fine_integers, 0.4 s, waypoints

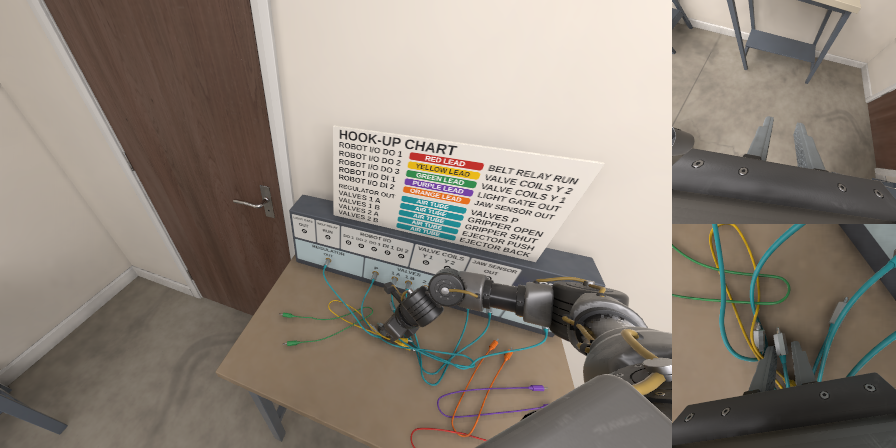R 463 -326 867, 31 14 -94, 41 -91 0, 22. L 119 644 1042, 47 50 -73, 73 -68 0, 30. Base. Head -21 40. Camera 129 -31 1626, 71 -28 -64, -36 -93 0
46316,-32602,86654,-29530,-6365,-5255,2171,11892,64350,104177,-24585,-10652,-9678,2984,0,0,0,-3713,6982

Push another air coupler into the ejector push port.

46311,-32593,86656,-29532,-6367,-5258,0,11884,64382,104159,-24585,-10653,-9680,2984,15,0,-3,-3708,6982
